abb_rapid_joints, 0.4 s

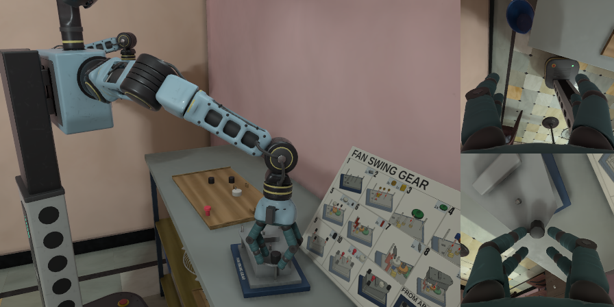R joints 29 100 -69 64 110 -62 20, 227 -727 95, -12 -7 -99, 53 -85 0, 30, tips 19 -23 131, 19 23 131, -19 23 131, -19 -23 131. L joints 113 89 -96 129 -78 103 -48, 342 334 298, 0 0 -100, 0 -100 0, 112, tips 19 66 131, 19 -66 131, -19 -66 131, -19 66 131. Torso joints 743. Base. Camera -240 -1246 555, 54 78 -31, 82 -57 -1
T_ROB_R: MoveAbsJ [29.0,99.8,-69.2,63.6,110.0,-62.4,20.1], vmax, fine, tool0;
T_ROB_R: g_MoveTo 30.2;
T_ROB_R: Set_thumb [18.9,-23.1,130.7];
T_ROB_R: Set_index [18.6,23.3,131.1];
T_ROB_R: Set_middle [-18.6,23.0,130.9];
T_ROB_R: Set_ring [-18.6,-23.0,131.3];
T_ROB_L: MoveAbsJ [113.4,88.8,-95.6,129.1,-78.1,103.4,-48.3], vmax, fine, tool0;
T_ROB_L: g_MoveTo 111.7;
T_ROB_L: Set_thumb [18.6,66.1,131.1];
T_ROB_L: Set_index [18.6,-66.0,131.1];
T_ROB_L: Set_middle [-18.6,-66.0,131.1];
T_ROB_L: Set_ring [-18.6,66.1,131.0];
Set_torso [742.7];
Set_base [0.0,0.0,0.0];

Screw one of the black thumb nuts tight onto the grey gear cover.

T_ROB_R: MoveAbsJ [29.1,99.9,-69.2,63.7,109.9,-62.3,19.1], vmax, fine, tool0;
T_ROB_R: g_MoveTo 23.5;
T_ROB_R: Set_thumb [18.9,-18.1,130.7];
T_ROB_R: Set_index [18.6,18.3,131.1];
T_ROB_R: Set_middle [-18.6,18.0,130.9];
T_ROB_R: Set_ring [-18.6,-18.0,131.3];
